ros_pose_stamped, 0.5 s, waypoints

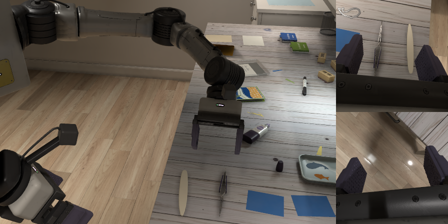R 573 -45 183, 8 59 -81, 99 -10 2, 94. L 622 304 123, 40 -65 -64, -86 -51 -1, 85. Base. Camera 969 -210 603, -59 61 -54, 73 69 -1
right_pose: {position: {x: 0.5734, y: -0.0448, z: 0.1830}, orientation: {x: -0.704, y: -0.639, z: -0.238, w: 0.201}}
right_gripper: {position: 0.0940}
left_pose: {position: {x: 0.6215, y: 0.3044, z: 0.1235}, orientation: {x: 0.788, y: -0.448, z: 0.368, w: 0.206}}
left_gripper: {position: 0.0848}
base: {forward: 0.0000, left: 0.0000, turn_left: 0.000}

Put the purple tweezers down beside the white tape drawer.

right_pose: {position: {x: 0.5735, y: -0.0449, z: 0.1830}, orientation: {x: -0.704, y: -0.639, z: -0.238, w: 0.200}}
left_pose: {position: {x: 0.6155, y: 0.3052, z: 0.1347}, orientation: {x: 0.788, y: -0.449, z: 0.367, w: 0.208}}
base: {forward: -0.0001, left: -0.0001, turn_left: 0.000}
